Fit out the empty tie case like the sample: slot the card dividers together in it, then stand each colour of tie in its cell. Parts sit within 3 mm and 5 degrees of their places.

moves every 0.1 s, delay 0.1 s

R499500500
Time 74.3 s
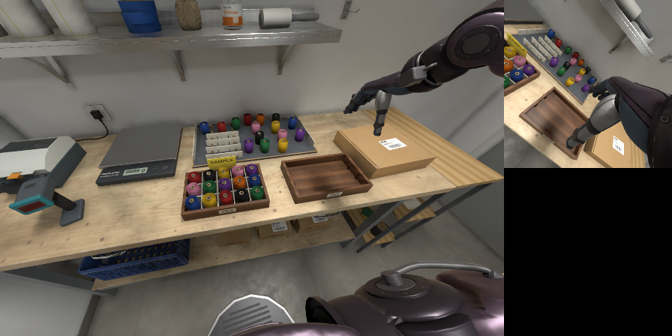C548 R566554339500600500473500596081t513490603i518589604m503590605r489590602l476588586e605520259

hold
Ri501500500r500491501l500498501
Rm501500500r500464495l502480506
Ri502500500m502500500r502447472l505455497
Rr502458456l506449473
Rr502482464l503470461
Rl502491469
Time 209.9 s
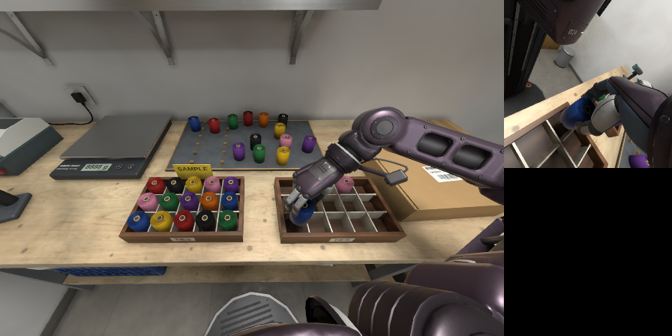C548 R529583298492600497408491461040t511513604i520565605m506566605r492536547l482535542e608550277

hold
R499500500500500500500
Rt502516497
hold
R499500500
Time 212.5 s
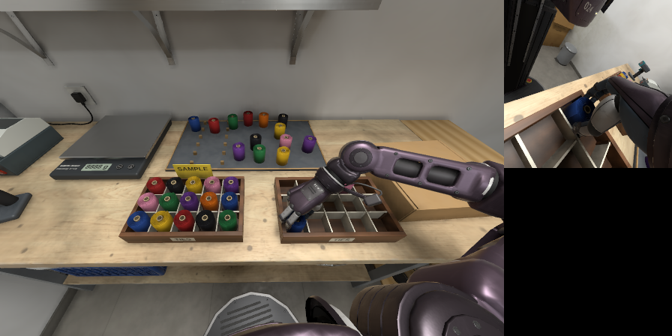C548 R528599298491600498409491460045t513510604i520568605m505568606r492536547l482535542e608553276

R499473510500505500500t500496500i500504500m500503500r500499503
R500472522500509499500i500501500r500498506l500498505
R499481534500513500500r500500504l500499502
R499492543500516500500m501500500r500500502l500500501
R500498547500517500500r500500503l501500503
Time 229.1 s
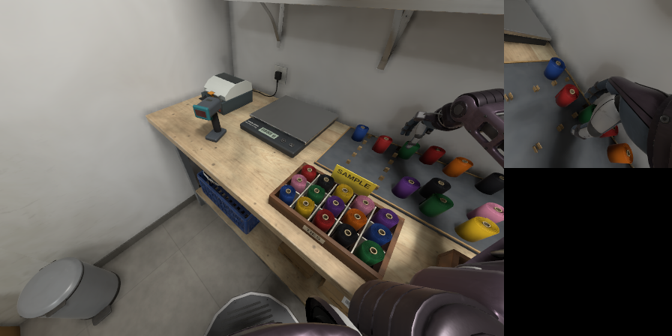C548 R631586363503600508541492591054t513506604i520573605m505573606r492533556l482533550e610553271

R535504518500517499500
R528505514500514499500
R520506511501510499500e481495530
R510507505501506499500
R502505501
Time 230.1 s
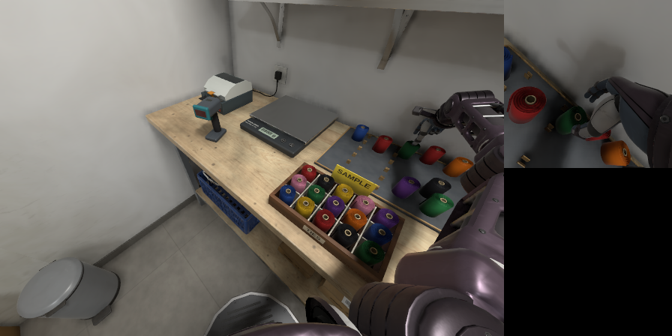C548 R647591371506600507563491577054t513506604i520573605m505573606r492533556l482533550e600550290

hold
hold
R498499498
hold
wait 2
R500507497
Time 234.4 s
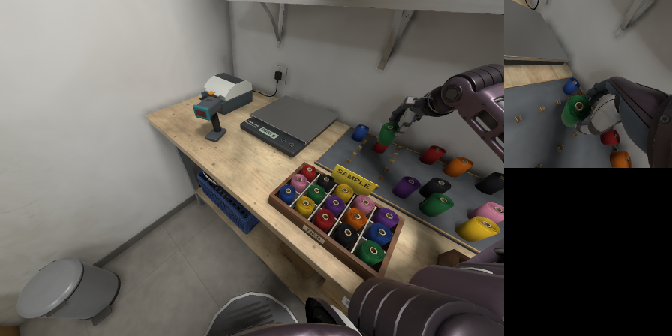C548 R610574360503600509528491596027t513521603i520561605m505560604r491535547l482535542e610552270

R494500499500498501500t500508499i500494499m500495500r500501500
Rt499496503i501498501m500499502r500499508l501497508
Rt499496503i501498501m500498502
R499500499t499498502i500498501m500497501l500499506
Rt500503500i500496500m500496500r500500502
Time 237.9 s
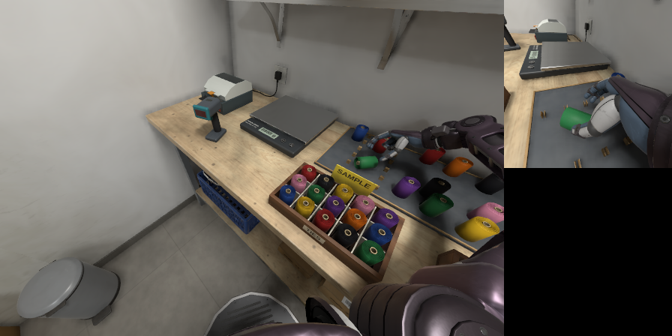C548 R605595356444583495490500599053t513506605i520572606m505572605r491534555l482533550e608554274

R498520498
R499519499500501500500
R499518500t500499500
R499516500
R499509499
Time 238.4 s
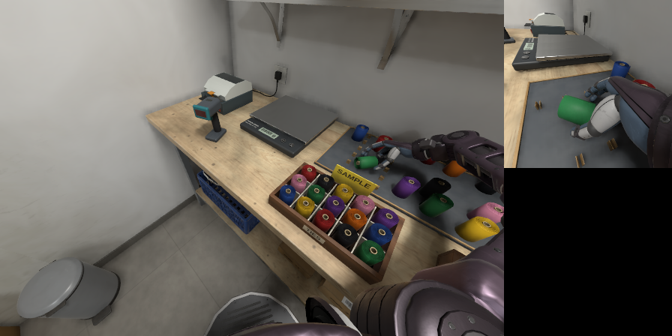C548 R605605356444582495492500600060t513503605i520576606m505576605r491534555l482533550e608555275

hold
R499499499
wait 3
R498499500
hold
hold
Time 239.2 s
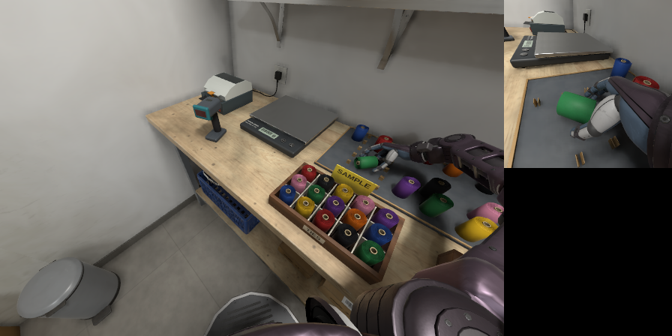C548 R605607356444583495492500600060t513503605i520576606m505576605r491534555l482533550e608555276

R499499500
hold
hold
Rt500504500i500497500m500495500
hold
Rt500504500m500495500
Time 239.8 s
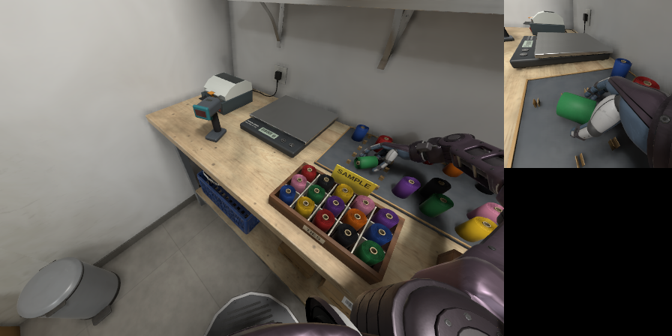C548 R605607356444583495492500600059t513504605i520575606m505575605r491534555l482533550e608555276

Rt500504500i500497500m500495500
Rt500504500m500495500
Rt500504500i500497500m500495500
Rt500504500i500497500m500495500
Rt500504500i500497500m500495500
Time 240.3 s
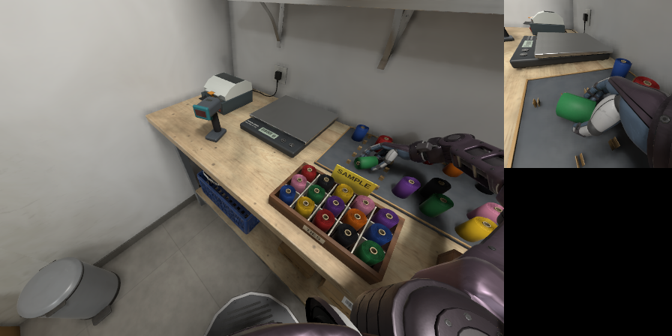C548 R605607356444583495492500600046t513510605i520571606m505566605r491534555l482533550e608555276

Rt500499500i500496500m500500499
Ri500495500m500501500
Ri500494500
Ri500494500
Rt500506499i499498499m500497499
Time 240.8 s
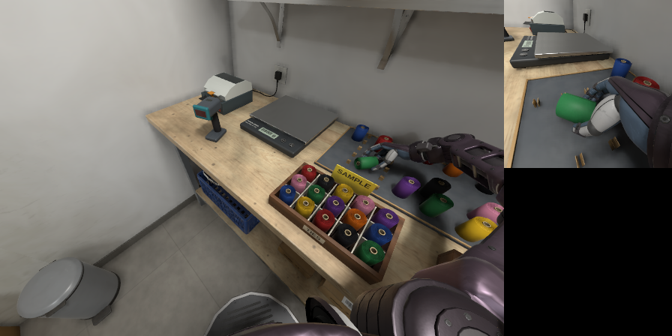C548 R605607356444583495492500600044t513508605i520565606m505566606r491534555l482533550e608555276

Rt500513499i499496499m500494499r500500498l500500498
Rt501518498i499494499m500493498l501500498
Rt501515498r500500498l501500498
Rt502516498i499490498m500492498r500500498l501500498
Rr500500498
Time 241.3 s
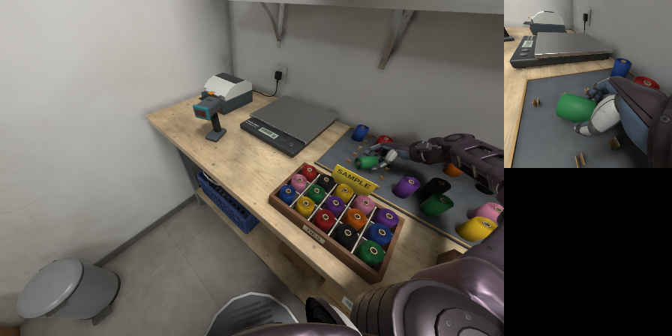C548 R605607356444583495492500600041t512511604i520565606m505564605r492534553l482533548e608555276

Rr500500498l500500498
hold
R499493499r500500498l500500498
R499483499
R498471499r500501498l500501498
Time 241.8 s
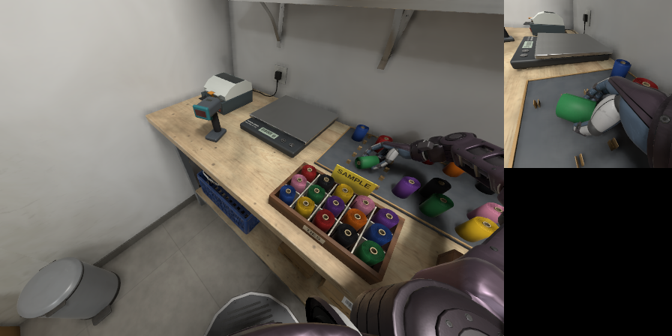C548 R605605356444583496492500600040t513511605i520564605m506563605r492534550l482533545e608555276

R498461499
R498461499500498497500
R497467500501496492500r500501499l500501499
R496477500501494488500
R495488500502492485500
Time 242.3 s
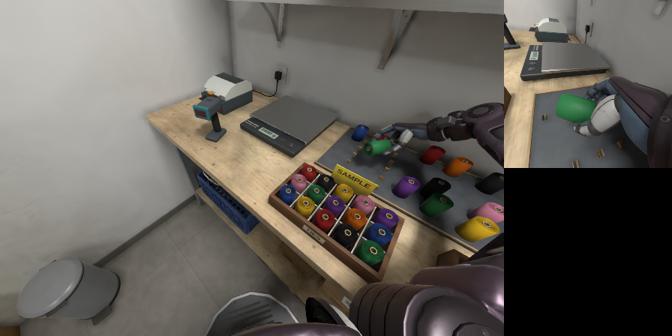C548 R605587356451587494488500599040t513511605i520564605m506563605r492535548l482535543e609553273

R495495500503491484500
R495499499504491484500r500501499
R495499499504492484500
R496499499504492484500
R496499499505492485500
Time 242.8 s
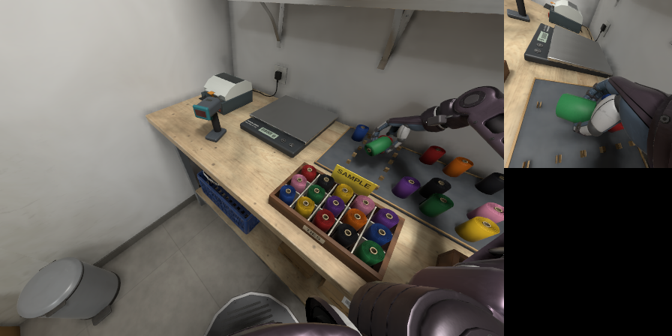C548 R604586356480598494473500596040t513511605i520564605m506563605r492536547l482535543e609552272

R495499499506491485500
R495499498506491485500
R495499498506492485500
R496499498507492485500
R496500498507492485500
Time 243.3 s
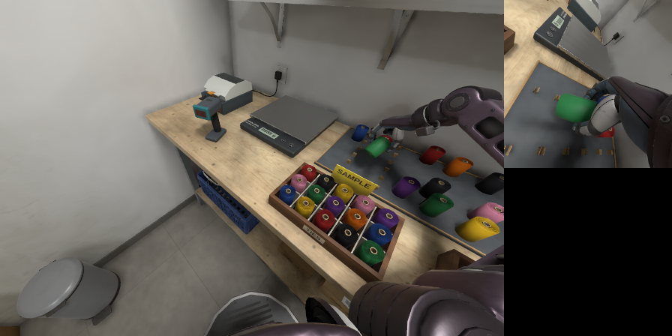C548 R603586356509600504458500591040t513511605i520564605m506563605r492536547l482535543e610553269

R496500498508492486500
R496500498508491486500
R496500498508491486500
R496500498509492487500
R496501498510492487500
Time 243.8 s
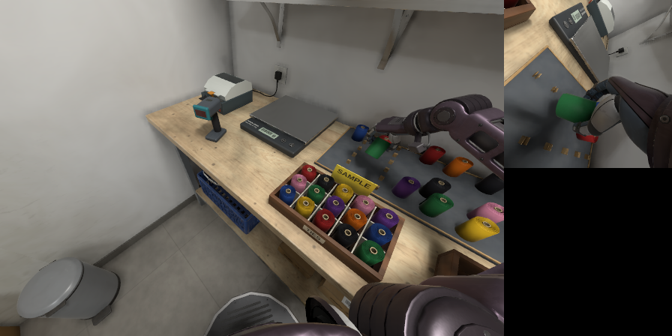C548 R603586356531593520445500583040t513511605i520564605m506563605r492536547l482535543e612554264

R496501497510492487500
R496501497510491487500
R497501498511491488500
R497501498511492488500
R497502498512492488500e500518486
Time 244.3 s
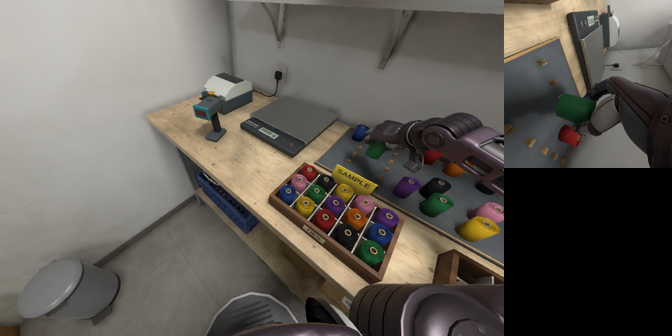C548 R602586355548575546431500573040t513511605i520564605m506563605r492536547l482535543e613555256

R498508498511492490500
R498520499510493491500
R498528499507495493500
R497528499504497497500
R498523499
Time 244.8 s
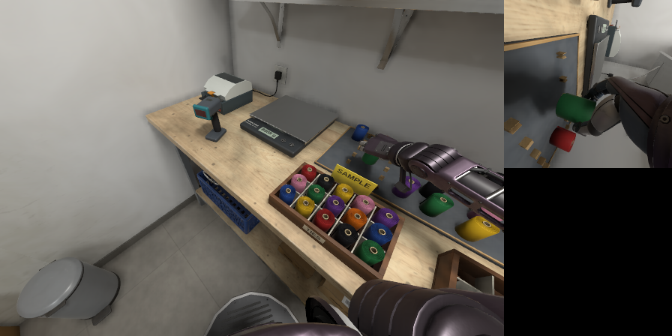C548 R601594355552557563423500564040t513511605i520564605m506563605r492536547l482535543e614561250

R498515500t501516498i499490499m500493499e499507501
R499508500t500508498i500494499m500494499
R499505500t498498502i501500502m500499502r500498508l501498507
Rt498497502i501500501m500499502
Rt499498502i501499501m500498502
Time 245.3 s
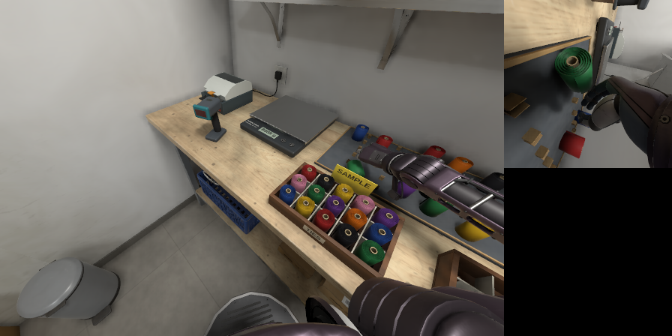C548 R601601355552557564423500563014t513527604i520553605m505554604r492534551l482533547e613564250

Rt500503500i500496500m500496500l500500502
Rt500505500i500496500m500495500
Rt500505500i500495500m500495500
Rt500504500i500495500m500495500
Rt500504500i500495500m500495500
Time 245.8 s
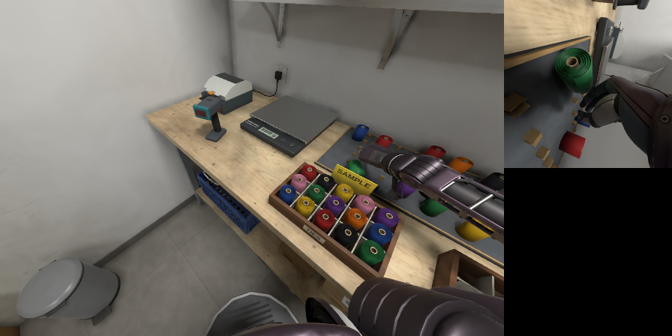C548 R601601355552557564423500563005t513530604i520548605m505548605r492534555l482533550e613564250

R499497500t500491500i500508500m500510500
R499488500t500478500i500520500m500523500
R498478500t500476500i501525500
R498467499i500518500m500516500
R498463498499498501500
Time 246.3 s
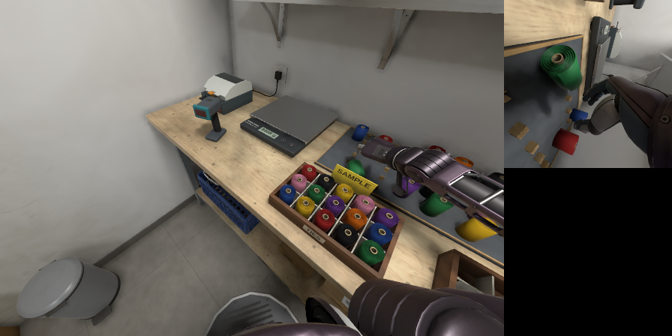C548 R601596355552557564423500563038t513514605i521564606m506565606r492534555l482533550e613562250

R495469495496494503500e501493497
R491478492493490504500e501496497
R488488490491487505500
R487495489491486505500
R487498489491486505500
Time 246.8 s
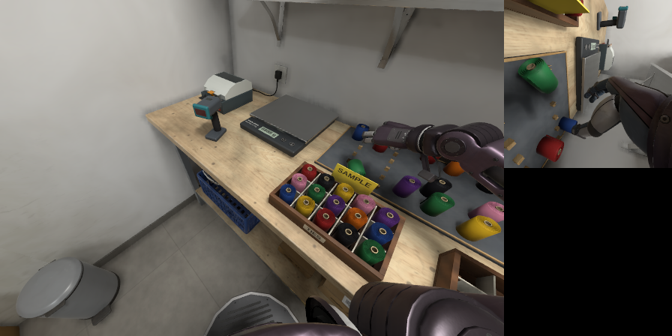C548 R597581351537567564413500550053t513506605i520572606m506572606r492534555l482533550e614558249

R486499489490486505500
R486499490490486504500
R487502490490486504500
R488511491490488503500
R490519492492490502500
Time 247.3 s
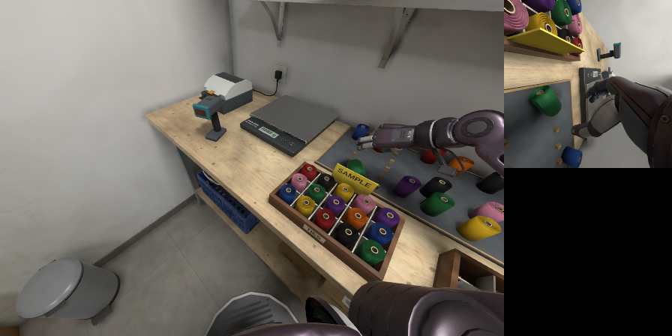C548 R590583345515580558403500526053t513506605i520572606m506572606r492534555l482533550e614557251

R494523495495494501500
R497522498497497500500
R498516499499499500500
R498510500
R499505500
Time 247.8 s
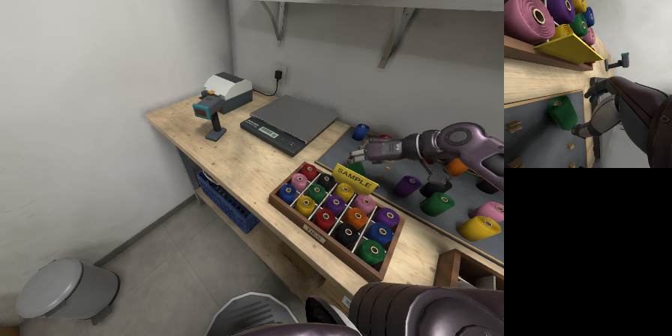C548 R587593343509584553402500518053t513506605i520572606m506572606r492534555l482533550e614557253

R499503500
hold
hold
R500507498500501500500t500498500i500502500m500502500
R500515496500502500500t500496500i500503500m500504500
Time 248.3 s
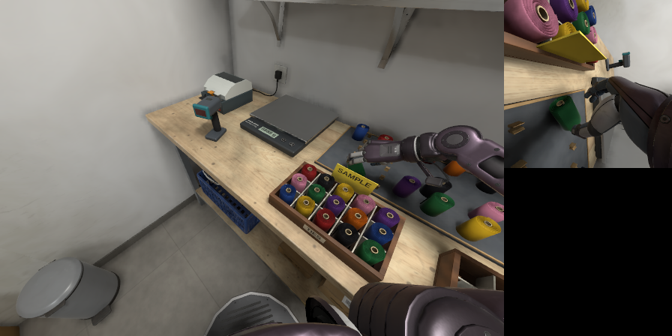C548 R587595343510584553402500518054t513506605i520572606m506572606r492534555l482533550e614557253

R500520496t500497500
R499521498500501500500
R499519499
R499516500
R499509500
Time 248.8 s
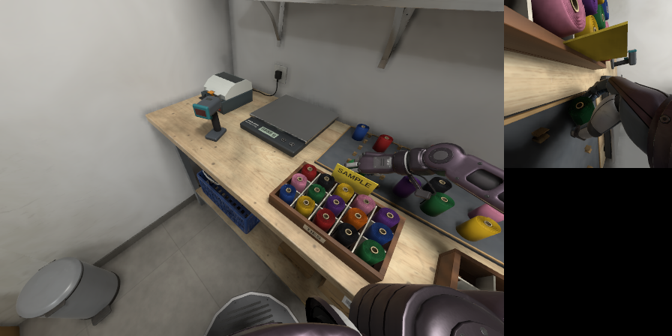C548 R588605342511584553402500520060t513503605i520575606m506576606r492534555l482533550e614558251

hold
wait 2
Rt500505500i499496500m500495500
R499500500
Rt500505500i500496500m500495500
Rt500504500i500496500m500495500
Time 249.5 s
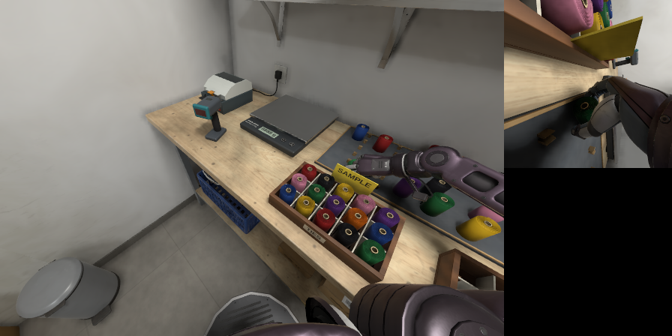C548 R588607342511584553402500520053t513507605i520572606m506573606r492534555l482533550e614558252

Rt500504500i500496500m500495500
Rt500504500i500496500m500494500
Rt500504500i500495500m500494500
Rt500499500i500495500m500499500
Ri500494500
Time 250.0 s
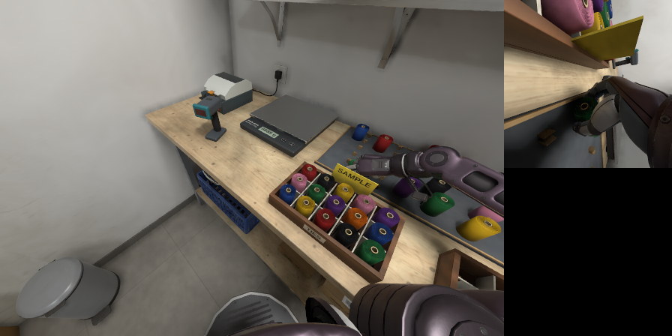C548 R588607342511584553402500520042t513511605i520566606m506566606r492534555l482533550e614558252

Ri500499500m500498499
Rt500510499i500497499m500494498l500500499
Rt501519497i499494498m499491497r500500497l500500498
Rt501524495i499491498m499489497
Rt501522496l501500498
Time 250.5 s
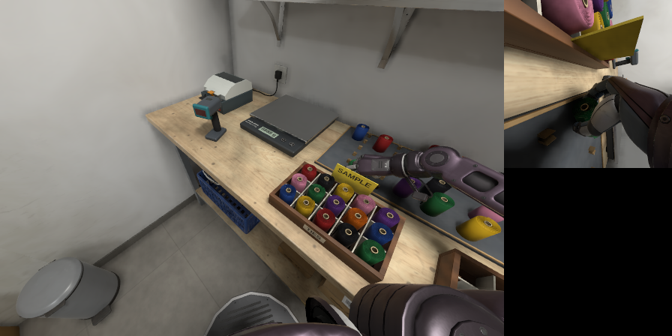C548 R588607342511584553402500520040t513511604i520563605m505564605r492534554l482533549e614558252

Ri499490498m500488497r500500498l501501498
Rr500500498
Rt501522495r500500498l500500498
hold
R499494500r500500498l500500498
R499483500e500501497
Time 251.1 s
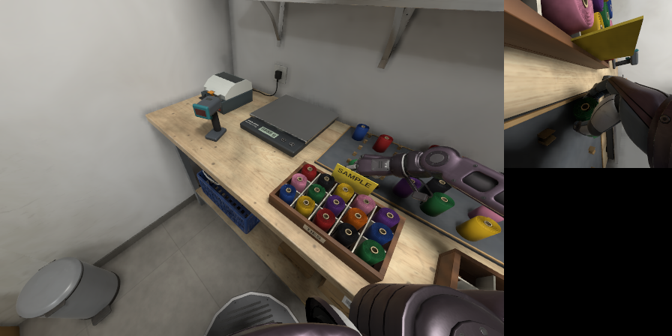C548 R588607342511584553402500520038t513512604i520562605m505564605r492534550l482533546e614558252

R498470500e500501497
R498461500r500501498l500501499
R499460499497503500500
R499466499494507501500
R498477499491510502500
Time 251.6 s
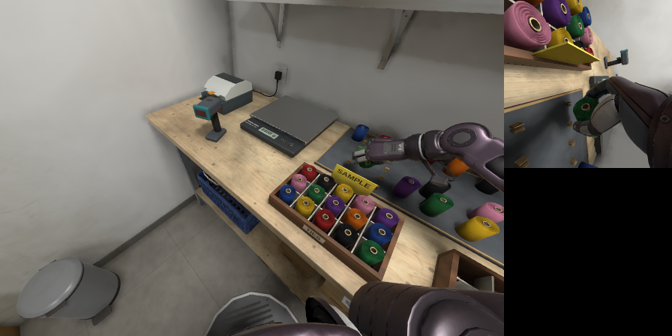C548 R588590342512586550403500523038t513512604i520562605m505564605r492535547l482534544e614558252

R498489498489513503500r499501499l500501499
R499496498488514504500
R499499498489514505500
R499499498489514506500
R499499497489514506500
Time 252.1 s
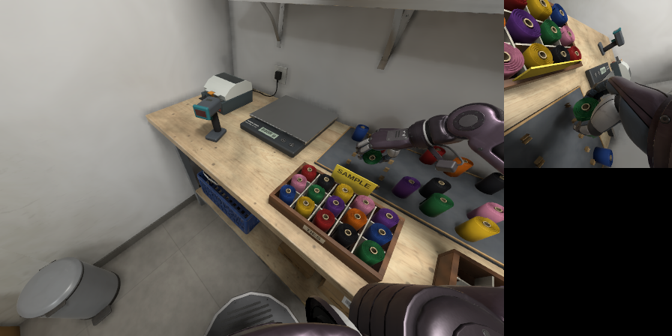C548 R588586340515595528411500546038t513512604i520562605m505564605r491536547l482535543e614555255

R500499498489514506500t500522495
R500499498490514507500
R500499498491514508500
R501499499491514508500
R502500499491514508500
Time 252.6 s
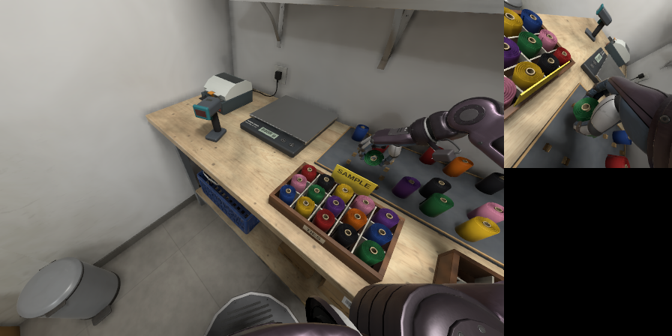C548 R588586338506600507427500568038t513512604i520562605m505564605r491536547l482535543e613554257

R502500500492514509500
R502500501492514510500
R503500502493514510500e499502502
R504500503493514510500
R505499503494514510500
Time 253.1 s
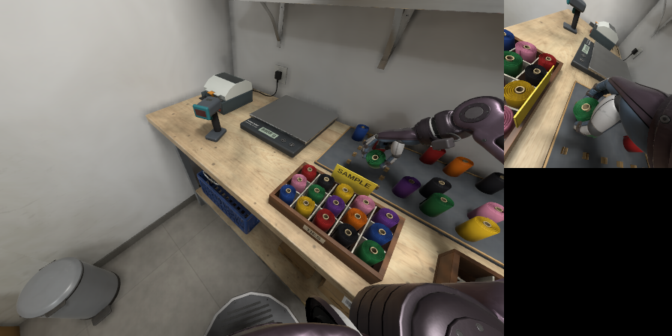C548 R589586338487599492447500585038t513512604i520562605m505564605r491536547l482535543e613554258

R505499504495514511500
R506500504495514511500
R507500505496514511500
R507500506497515512500
R507500506497514512500
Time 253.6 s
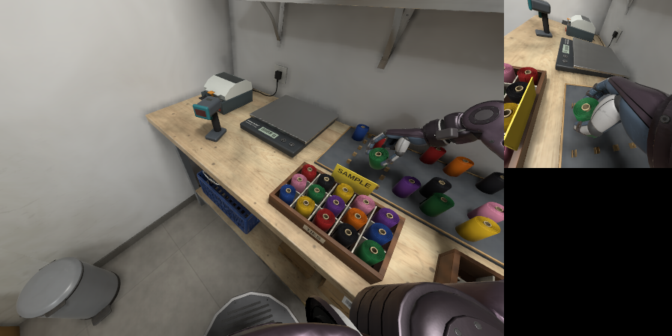C548 R593585341464593490472500596038t513512604i520562605m505564605r491536547l482535543e613554258

R508500507497514512500
R508501508498514512500
R508501509499514512500
R509500509500514512500
R509500509501514512500
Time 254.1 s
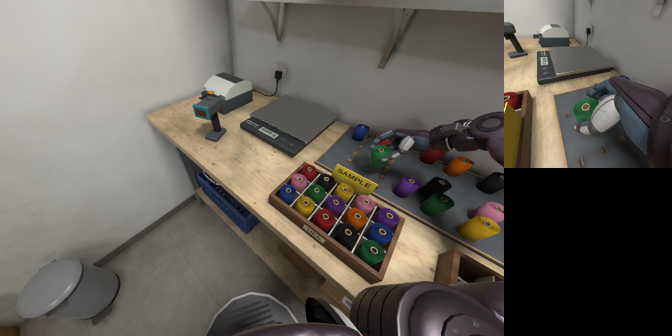C548 R596586345443582497496500600038t513512604i520562605m505564605r491536547l482535543e613554257

R509501510501515512500
R508501510502514512500
R508501509503514512500e500506497
R508501509503514512500e500507497
R508507508503514511500e500507496
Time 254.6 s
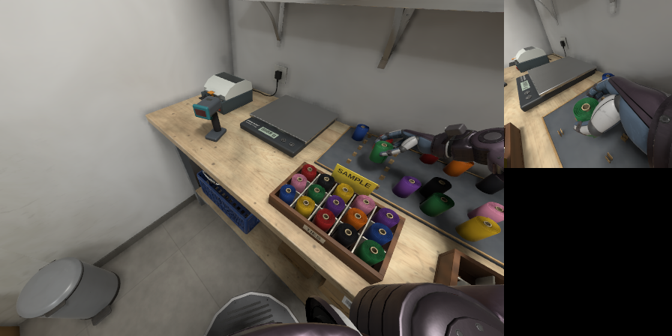C548 R601586351427567517522500598038t513512604i520562605m505564605r491536547l482535543e613556256

R506519507503512510500
R504527505503509507500
R502528503502505503500
R500523501
R499514500
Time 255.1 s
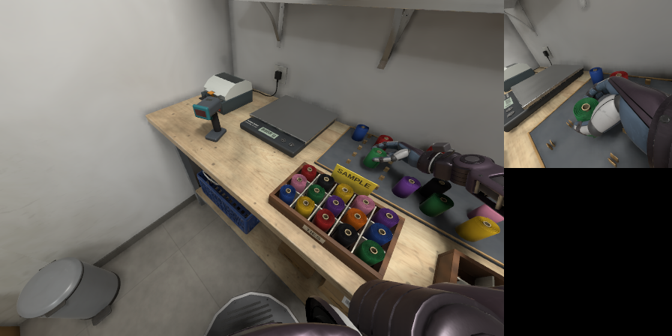C548 R604597355423554534540500592038t513512604i520562605m505564605r491536547l482535543e613560255

R499508500
R498505499
R498503499
R499502499
R499502500
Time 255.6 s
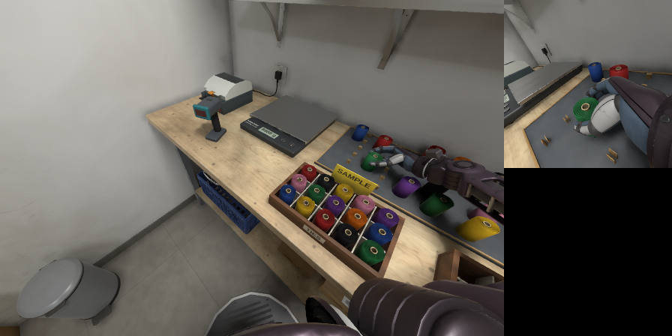C548 R604601355423554534540499592038t513513604i520562605m505564605r491536547l482535543e613561256

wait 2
R500501499
hold
Rt500511499i499495500m500494499
Rt499500500i499500500m500499500
R500501499499499501500t500498500i500502500m500502500
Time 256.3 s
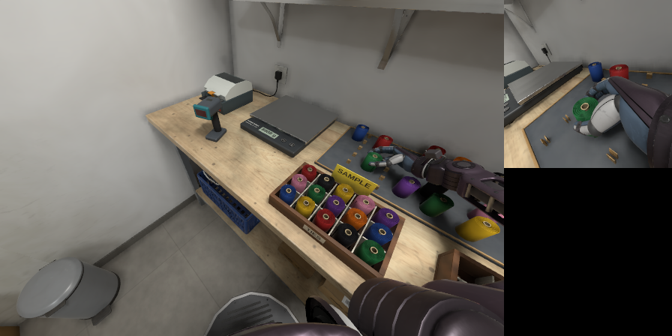C548 R605601355423554534540499592039t513512604i520562605m506564605r491536547l482535543e613561257

R499499499t500496500i500504500m500504500
R499494500500500500500t500491500i500511500m500510500r500500501l500500501
R499487500500501500500t499492500r500498505l500498504
R499481499500501499500t499496500r500499504l500499503
R498476499499501497500m499502500r500498504l501498504
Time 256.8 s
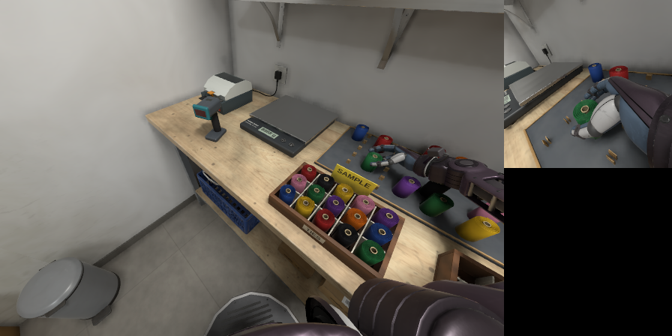C548 R605599355422553534540500592057t513503605i520573605m506573605r491535548l481535544e613561256

R498477500497500494500t500501500r500500504l500500502
R497483501496500491500r500500504l500500501
R497489501495500489500l500500501
R497491500495500488500
R497491500495500487500r500500501l501500501
